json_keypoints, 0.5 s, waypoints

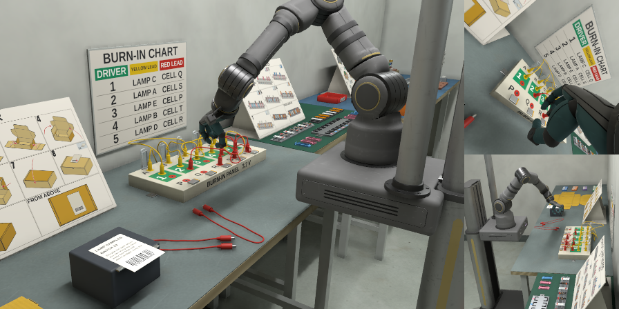R 409 176 152, -4 -22 -97, 96 -29 3, 12, tips 14 22 91, 14 57 92, 6 36 62. Base. Camera -213 1069 499, 51 -80 -32, -84 -54 2
{"arm": {"points": [413.8, 203.0, 269.3, 394.2, 180.7, 151.9, 424.4, 171.6, 152.9], "thumb": [14.3, 22.2, 90.5], "index": [14.4, 56.6, 91.5], "middle": [5.6, 36.3, 62.4]}, "base": [0.0, 0.0, 0.000]}

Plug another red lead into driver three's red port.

{"arm": {"points": [364.7, 202.7, 271.9, 367.3, 221.9, 152.5, 388.9, 199.0, 153.4], "thumb": [13.8, 22.1, 91.0], "middle": [5.6, 36.3, 62.5]}, "base": [0.2, 0.0, 0.000]}
